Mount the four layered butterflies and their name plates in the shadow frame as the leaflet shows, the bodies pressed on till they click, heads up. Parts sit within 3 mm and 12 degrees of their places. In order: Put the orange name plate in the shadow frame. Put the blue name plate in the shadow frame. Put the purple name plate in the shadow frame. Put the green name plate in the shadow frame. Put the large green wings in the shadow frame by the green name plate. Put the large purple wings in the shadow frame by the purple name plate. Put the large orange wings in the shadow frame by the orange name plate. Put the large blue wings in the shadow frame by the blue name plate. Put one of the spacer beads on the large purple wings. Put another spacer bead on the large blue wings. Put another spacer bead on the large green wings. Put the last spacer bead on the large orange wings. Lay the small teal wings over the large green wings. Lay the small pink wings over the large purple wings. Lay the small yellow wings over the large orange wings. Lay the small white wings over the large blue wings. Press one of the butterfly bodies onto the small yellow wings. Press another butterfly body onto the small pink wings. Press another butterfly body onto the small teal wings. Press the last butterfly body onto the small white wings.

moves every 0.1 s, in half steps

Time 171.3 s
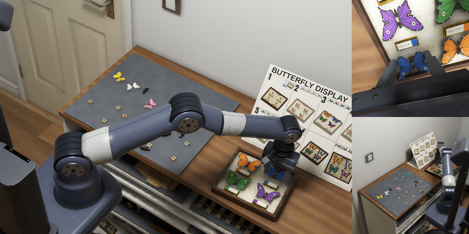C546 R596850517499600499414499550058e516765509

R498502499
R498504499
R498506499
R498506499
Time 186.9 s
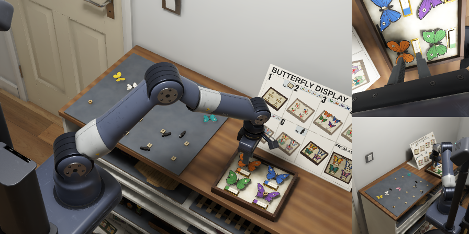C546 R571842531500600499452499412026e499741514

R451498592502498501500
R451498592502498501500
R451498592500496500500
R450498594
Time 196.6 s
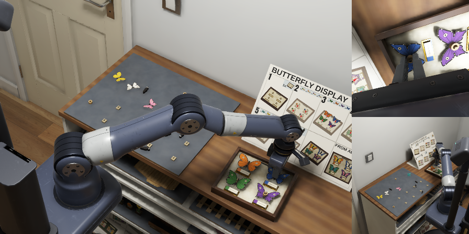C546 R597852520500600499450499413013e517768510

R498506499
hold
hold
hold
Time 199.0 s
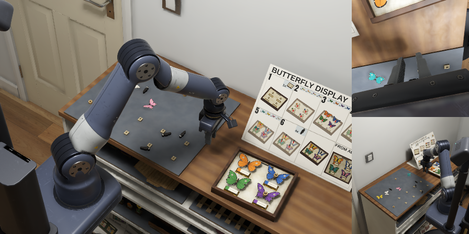C546 R539842551500600499452499412026e482729522

R405500546
R404500548502498501500
R406498549
R406498547
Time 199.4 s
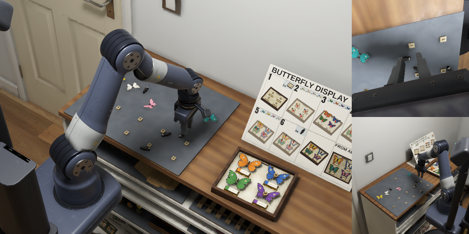C546 R518842562500600500452500412026e471724525

R405498546
R405500546
R406500549500498500500
R406498547
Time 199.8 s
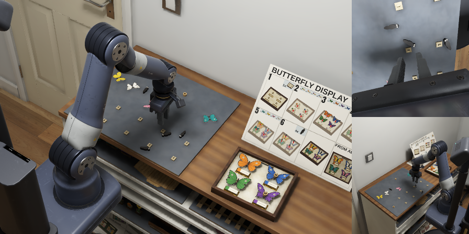C546 R497842573501600499453500412026e461721529

R406498547501498503500
R409500546
R408500548
R406498549
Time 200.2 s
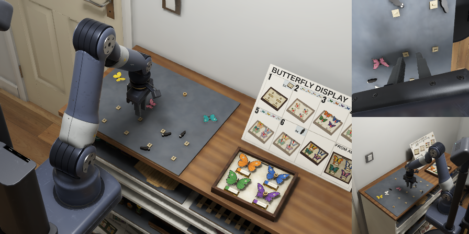C546 R479842582500600499454500411026e452720533

R406498547502498501500
R406500547
R406500547
R406498549
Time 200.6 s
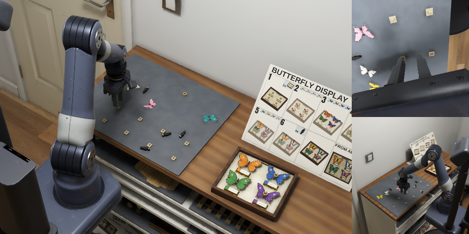C546 R456842595501600500455500411026e443721537

R408500548499498502500
R408506548
R412514545
R422522540
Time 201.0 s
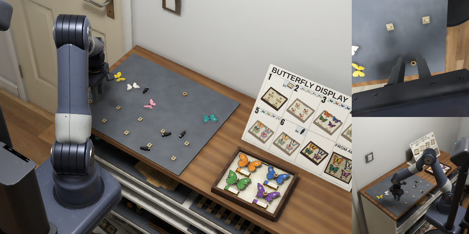C546 R438843604501600499455500411026e435724545

R441528530
R465534518
R484530507
R496520500
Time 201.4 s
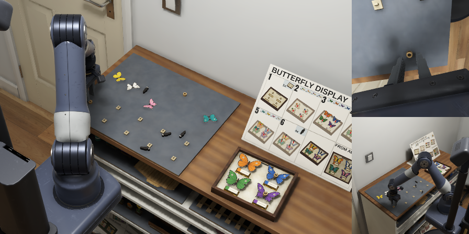C546 R429851609500600499455500411026e431729552

R501508498
R503502499
hold
hold
R501498498
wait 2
R503498497
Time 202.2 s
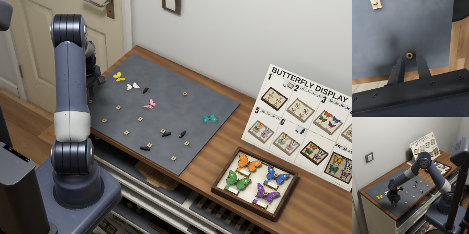C546 R429852609500600500455500411026e431729553

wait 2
R501500496
hold
R501500498
R500506500
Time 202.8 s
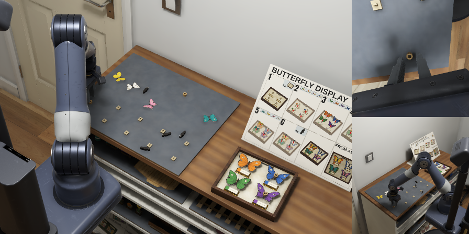C546 R430852609500600500455500411026e431729553

R499512502
R499518502
R500522500
R500518500
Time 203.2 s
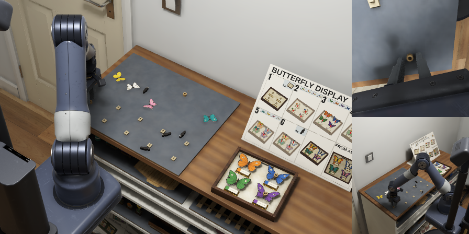C546 R429856609500600500455500411026e431731555

R501510498
R501504498
hold
hold
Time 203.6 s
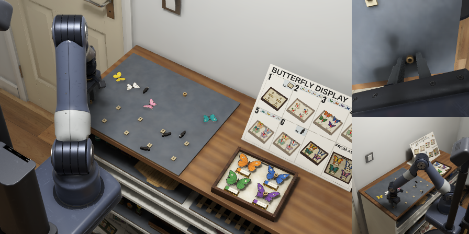C546 R429858609500600499455500411026e431732556

R501498498502500501474
hold
hold
hold
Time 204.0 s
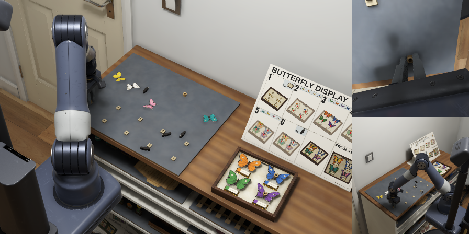C546 R429857609500600500455500411013e431732556

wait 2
R501488496
R503476497
R512460492
R524448483
